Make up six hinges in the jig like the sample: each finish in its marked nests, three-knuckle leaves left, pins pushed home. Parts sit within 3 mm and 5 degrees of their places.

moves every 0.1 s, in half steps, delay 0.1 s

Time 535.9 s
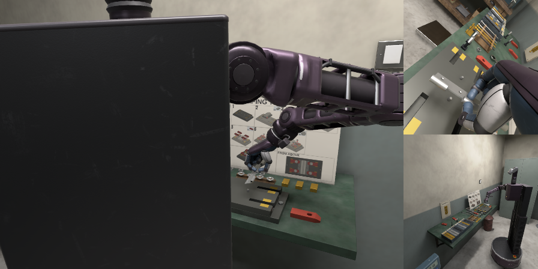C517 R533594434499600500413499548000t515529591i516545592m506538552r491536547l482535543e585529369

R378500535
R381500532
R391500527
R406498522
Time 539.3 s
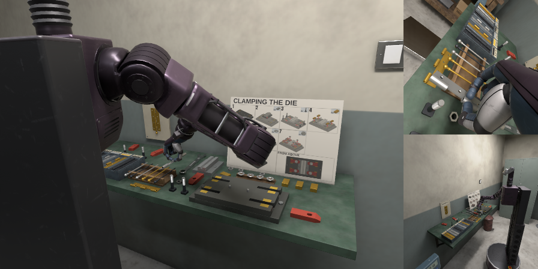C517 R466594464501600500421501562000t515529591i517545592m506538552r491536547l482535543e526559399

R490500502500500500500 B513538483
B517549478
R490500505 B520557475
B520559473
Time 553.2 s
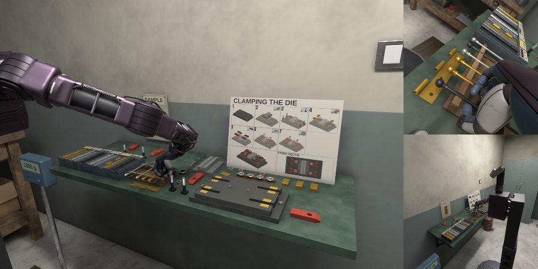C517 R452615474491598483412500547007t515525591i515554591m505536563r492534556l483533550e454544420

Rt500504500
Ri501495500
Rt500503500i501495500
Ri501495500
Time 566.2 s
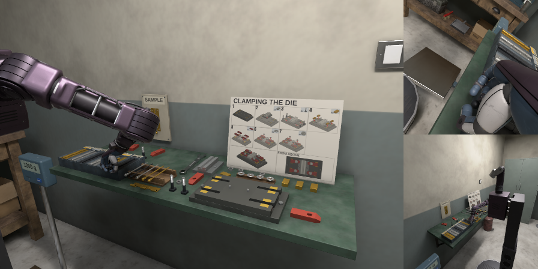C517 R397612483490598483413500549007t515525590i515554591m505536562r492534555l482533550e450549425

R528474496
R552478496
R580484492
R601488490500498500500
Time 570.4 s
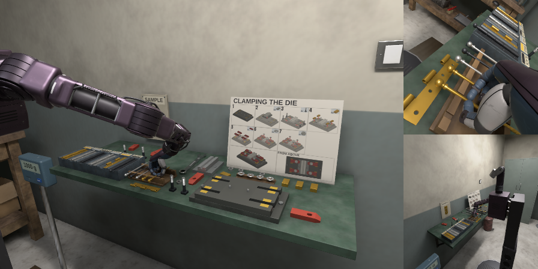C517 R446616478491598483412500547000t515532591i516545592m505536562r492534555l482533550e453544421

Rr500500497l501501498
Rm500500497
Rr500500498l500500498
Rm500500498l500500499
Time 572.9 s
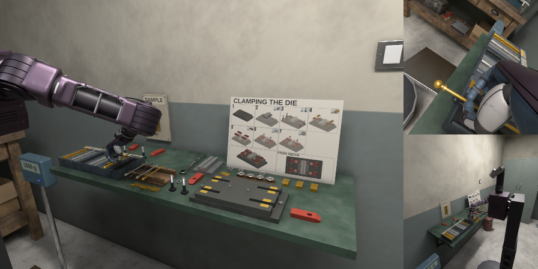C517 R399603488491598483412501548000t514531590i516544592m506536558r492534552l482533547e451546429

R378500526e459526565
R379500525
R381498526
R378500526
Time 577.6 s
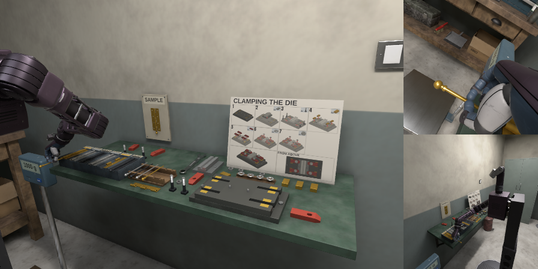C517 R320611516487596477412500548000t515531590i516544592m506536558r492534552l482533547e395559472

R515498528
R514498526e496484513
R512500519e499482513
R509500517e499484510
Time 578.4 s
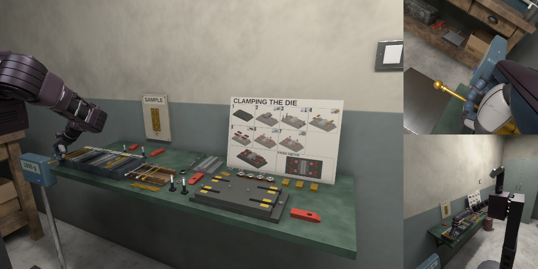C517 R324611523487596477412500548000t515531590i516544592m506536558r492534552l482533547e394555475

Rt500501500i500499499
Rt501500500i500499500
R499496499t500499500i500501500
R497490497t500499500
R494484492
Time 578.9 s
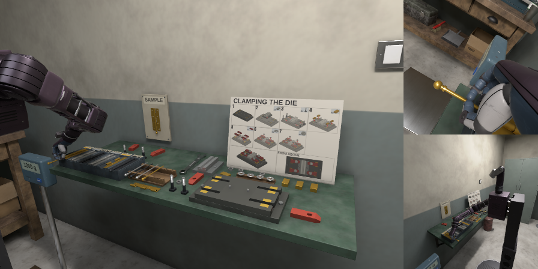C517 R324611523487596477412500548000t515530590i516544592m506536558r492534552l482533547e394554475

R491482483t500501500i500503500m500500502r500500501l500500501
R485484470504502498500r500500502
R477490454506502497500l500499502
R471498443507502495500m500500502r500500502l500499502
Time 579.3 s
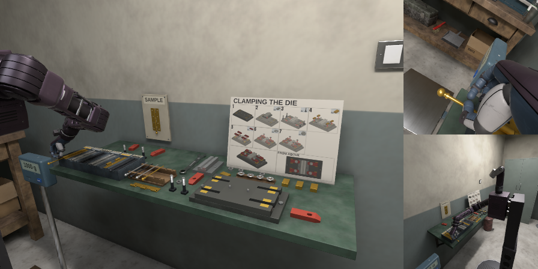C517 R323608520487597478412500548000t515531590i516547592m506536560r492534553l482533548e396554475

R468508441507500495500m500500502
R473516453506500497500r500500501
R483524474504500498500r500500501
R497524494
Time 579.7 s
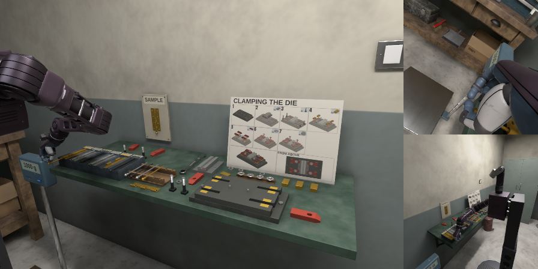C517 R318609510490598483413500549000t515531590i516547592m506536562r492534555l482532549e399556473

R505516507m500500501
R508506515
R509500519
R512498522
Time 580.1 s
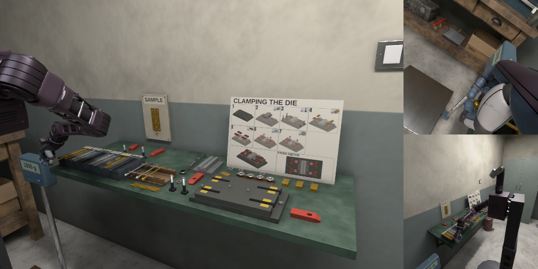C517 R318613511490598483413500549000t515531590i516547592m506536562r492534555l482532549e398558472

R517500529
R520500535
R521500539
R519498536
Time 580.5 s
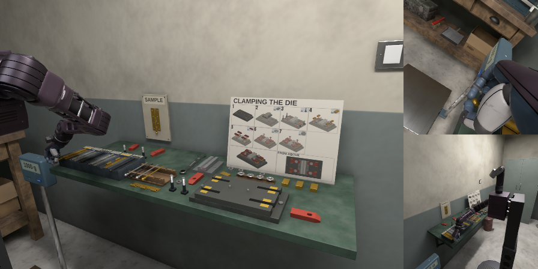C517 R321613516490598483413500549000t515531590i516547592m506536563r492534555l482532549e397556473

R515500528
R511500521
R508500515
R506498511
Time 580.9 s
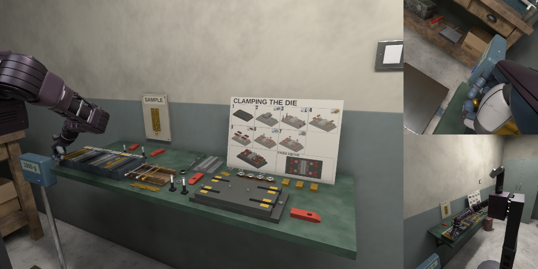C517 R324613522490598483413499549000t515531590i516547592m506536563r492534555l482532549e396555474

R503498508
R502500504
R500500503i499500500
Rt499501500
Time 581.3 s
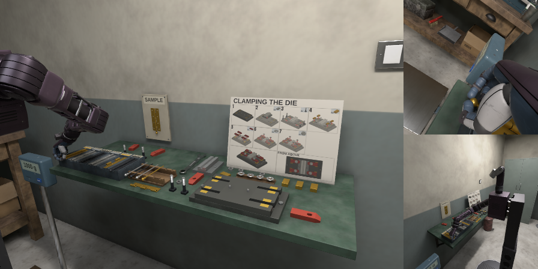C517 R325612524490598483413500549000t515530590i516548592m506536563r492534555l482532549e395555475

hold
hold
Rt499494500i499506499
Rt499493500i499507499
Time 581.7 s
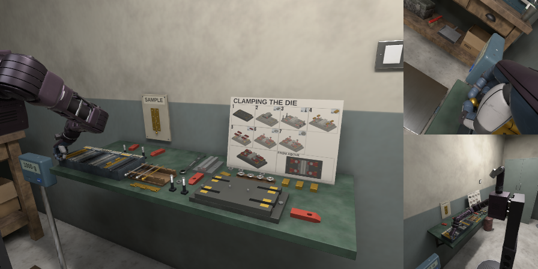C517 R325612524490598483413499549000t515530591i515549592m506536563r492534555l482532549e395555475

Rt499494500i499506500
Rt500498500i500502500
R497498494t500501500i500499500
R494496489
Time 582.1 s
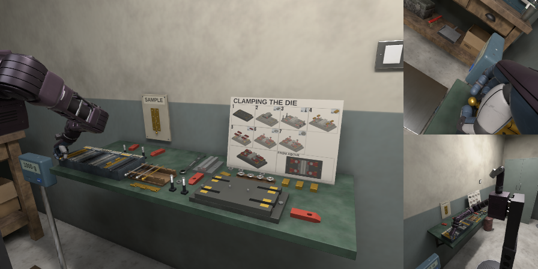C517 R325613524490598483413499549009t514524591i515555591m506536563r492534555l482532549e395555475

R495488487e513490504
R501480490
R517476491
R536478484
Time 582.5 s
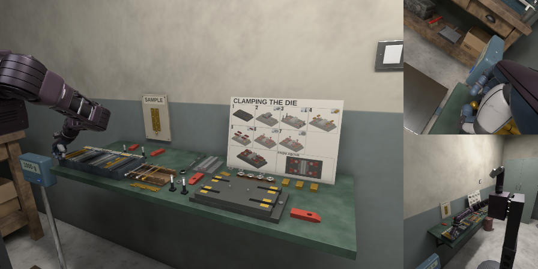C517 R325610522490598483413499549007t514525591i515554591m506536563r492534555l482532549e397553475

R558480478
R581486468
R598492465
R607496460
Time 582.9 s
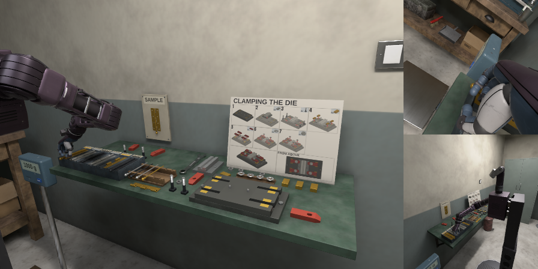C517 R338607518490598484413499549007t514525591i515554591m506536563r492534555l482532549e409552472

R609498459
R609498459e587486444
R609500459499498499500e581482441
R610500460e575480439
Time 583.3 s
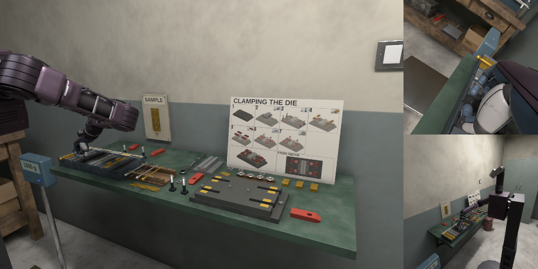C517 R359606511490598484413499549007t514525591i515554591m506536563r492534555l482532549e427551462

R610500460
R610500460
R609500459
R610500460
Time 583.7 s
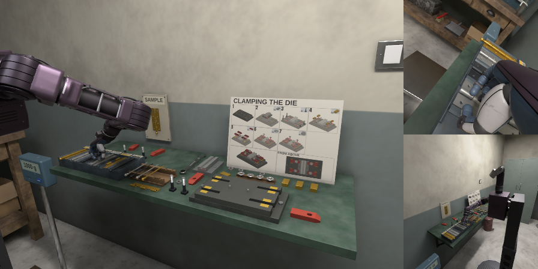C517 R381606503490598484413500549007t514525591i515554591m506536563r492534555l482532549e440548450

R607500460
R607500460
R610500460e534474439
R609498461
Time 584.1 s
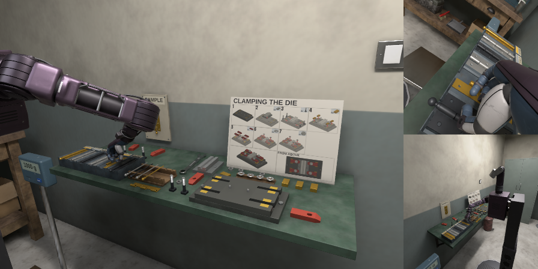C517 R402606496490598484413499549007t514525591i515554591m506536563r492534555l482532549e449545436

R606498461
R599500463
R586500468
R568498476
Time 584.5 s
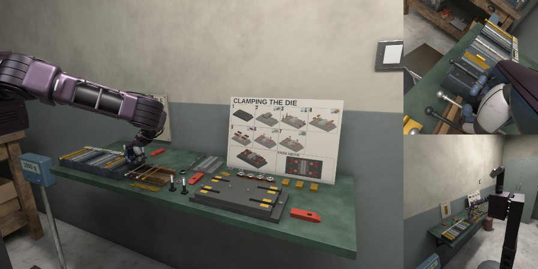C517 R422606489490598484413499549007t514525591i515554591m506536563r492534555l482532549e454541427

R550498481500498497500
R533500487
R522500491
hold
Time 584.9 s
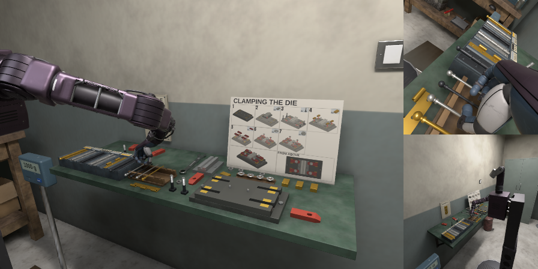C517 R432606486491598484412500548007t514525591i515554591m506536563r492534555l482532549e455539423

hold
hold
R496506499
R496516499
R496526499499500501500
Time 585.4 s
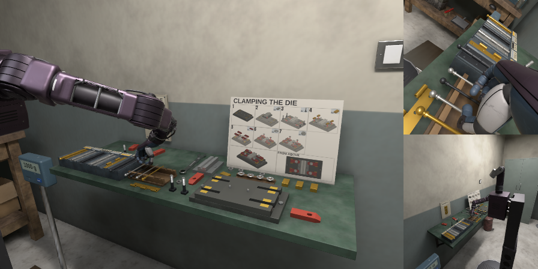C517 R433606485491598483412500548007t514525591i515554591m506536563r492534555l482532549e455539423

R497530500
R497530500
R497526500
R499520499
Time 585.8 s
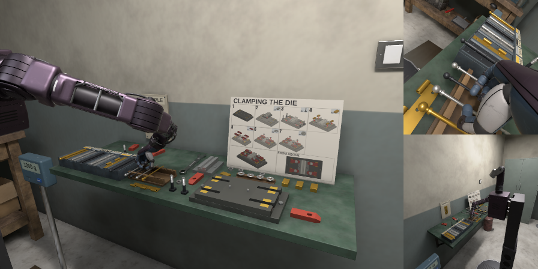C517 R433612485491598483412500548007t514525591i515554591m506536563r492534555l482532549e454542424

R497514500
R497510500e499500507
R497508500
hold
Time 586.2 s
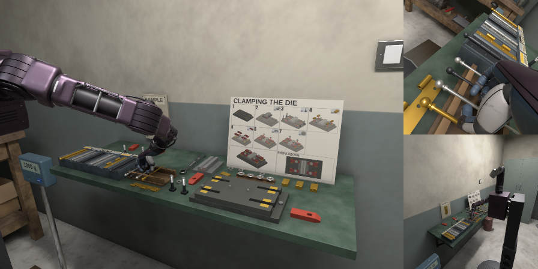C517 R433615485491598483412500548007t514525591i515554591m506536563r492534555l482532549e453544425

hold
Rt500504500i500496501
hold
Ri500496501
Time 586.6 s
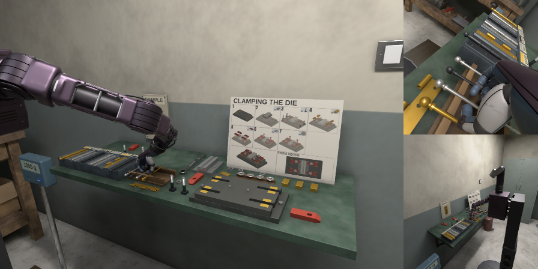C517 R433615485490598483412500548006t514526591i515553591m506536563r492534555l482532549e453543425

Rt500502500i500495500
Rt500502500i501495500
Rt500503500i501494500
Rt500504499i501496499
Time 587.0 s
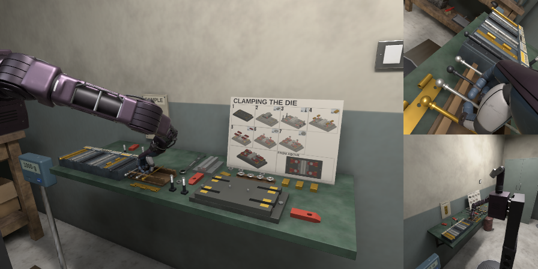C517 R433616485491598483412500548000t514529591i515547592m506536563r492534555l482532549e453543425

Rt500504500i500499500
Rt500500499i500498499
Rt500501499i500497498m500500498r500500499l501501499
Rm500500497r500500498l501501498
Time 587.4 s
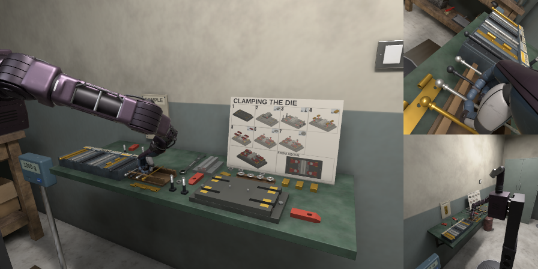C517 R433616485491598483412500548000t514532591i516545592m506536563r492534555l482532549e453544426

Ri501497498r500500497
Rm500500498l500500498
Rm500500498
R500498500i500497499r500501499
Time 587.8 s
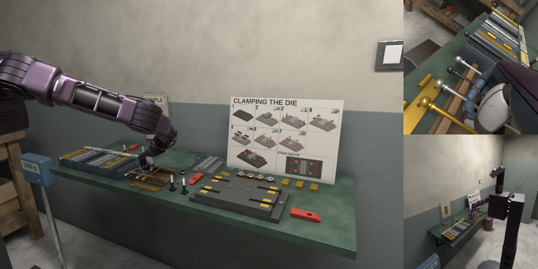C517 R433616485491598483412500548000t514531590i516544592m506536560r492534553l482533547e453544426

R500496500
R499492499
R499488499
R497482500
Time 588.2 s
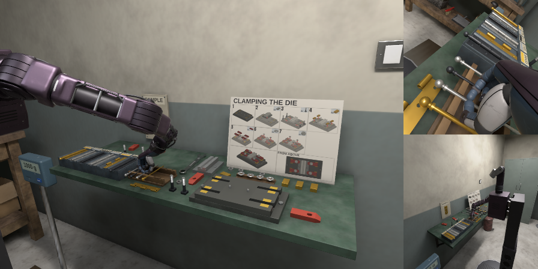C517 R433615485491598483412500548000t514531590i516544592m506536558r492535552l482533547e453543425

R496478499t501502499
R487470499
R477464498
R457462499
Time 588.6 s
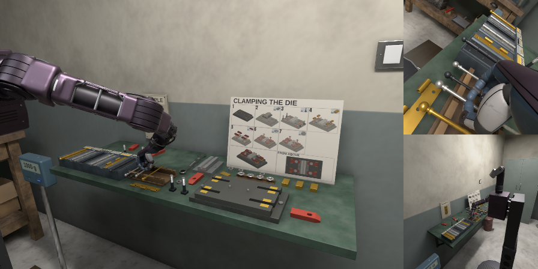C517 R432611485491598483412500548000t515531591i516543592m506536558r492535552l482533547e454541424

R432462497
R406470496
R389480493
R378490494499498501500e495506517
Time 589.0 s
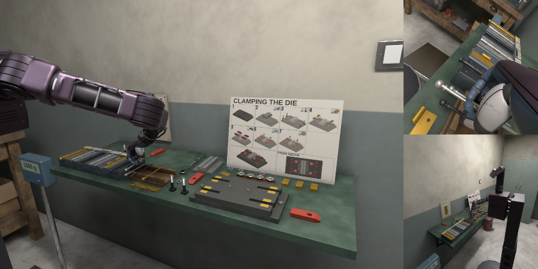C517 R421605484491598483412500548000t515531591i516543592m506536558r492535552l482533547e456539422

R377494495e491510527
R377496495e487516535
R377498495
R377500493
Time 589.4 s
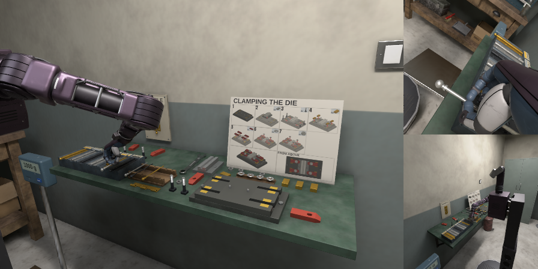C517 R398603483491598482412501547000t515531591i516543592m506536558r492535552l482533547e454541427

R377502493
R381504494
R387508496
R401514496499500501500
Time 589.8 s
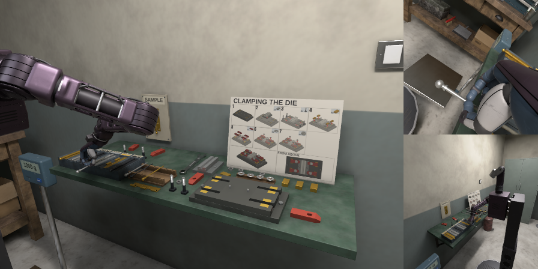C517 R375604482491598482412500547000t515531591i516543592m506536558r492535552l482533547e448548436

R425518496
R449522497
R470524497
R483520498
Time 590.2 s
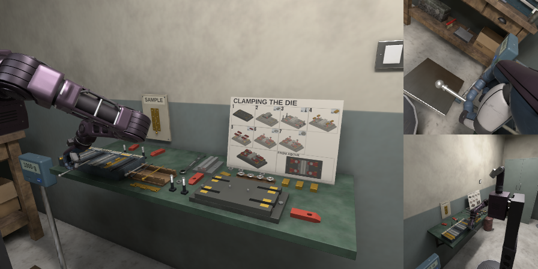C517 R360607481490598481412500547000t515531591i516543592m506536558r492535552l482533547e440555443

hold
hold
hold
R500498503
R503498508
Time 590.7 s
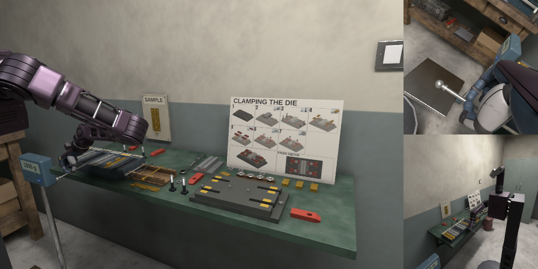C517 R358610481490598482412500547000t515531591i516543592m506536558r492535552l482533547e438557443

R506498511
R506500514
R505502513501500499500t499503498
R502502510
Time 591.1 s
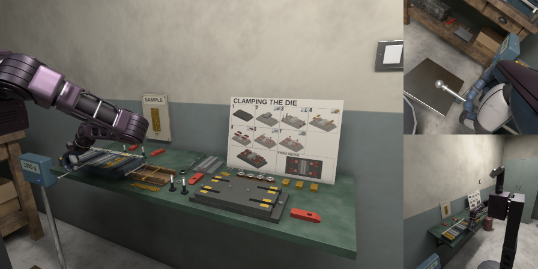C517 R359609482490598482412500547000t515531591i516543592m506536558r492535552l482533547e438556444

R499504507
R499506507
R498506509
R499506507
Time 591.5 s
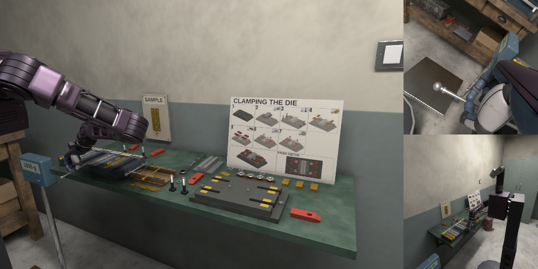C517 R360610484491598482412500547000t514531590i516544592m506536558r492535552l482533547e438556444

R499502507
R500502506
R500500506
R503500506
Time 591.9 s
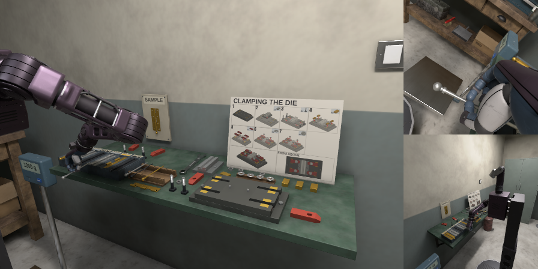C517 R360611486491598482412500547000t514531590i516544592m506536558r492535552l482533547e437556445

R502498504
hold
hold
hold
R496500496
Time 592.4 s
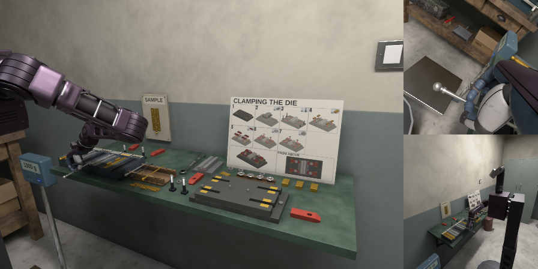C517 R360611486491598482412500547000t514531590i516544592m506536558r492535552l482533547e437556445

R493498493
R491496489
R490494488
R488492486
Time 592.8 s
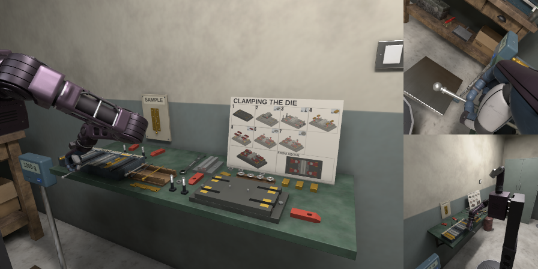C517 R359610485491598482412500547000t514531590i516544592m506536558r492535552l482533547e437556445

R488492486
R488492489
R491494492
R493496496
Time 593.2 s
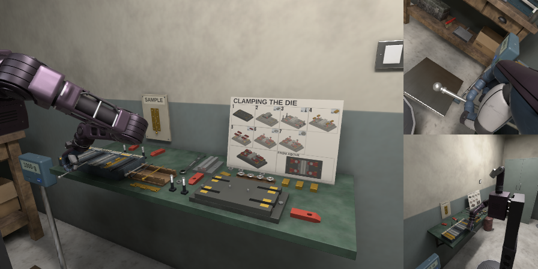C517 R358609483491598482412500547000t514531590i516544592m506536558r492535552l482533547e437557444

hold
hold
hold
R501500501500504500500
R504502501500508500500
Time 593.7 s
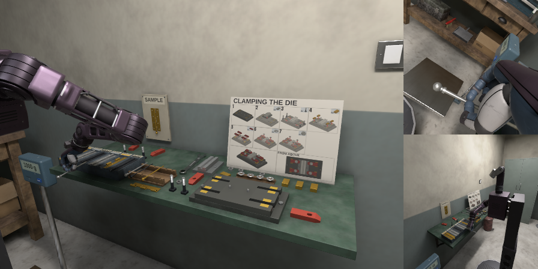C517 R357609482491598482412500547000t514531590i516544592m506536558r492535552l482533547e437557444

R509504502499510501500
R510504504499512501500
R507506507499512501500t501502499
R503506508500510500500
